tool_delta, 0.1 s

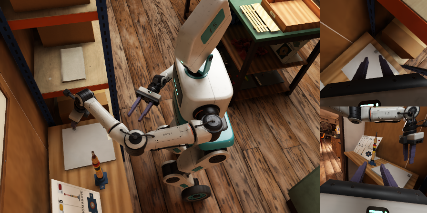R -68 1171 788, -48 10 -87, -88 0 48, 52. L -357 1177 753, -34 93 13, 35 -1 94, 40. Base. Camera 1311, 4 81 59, 100 -5 0

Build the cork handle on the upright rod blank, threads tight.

R500500500500500500500 L511511543499502506500 B500500500
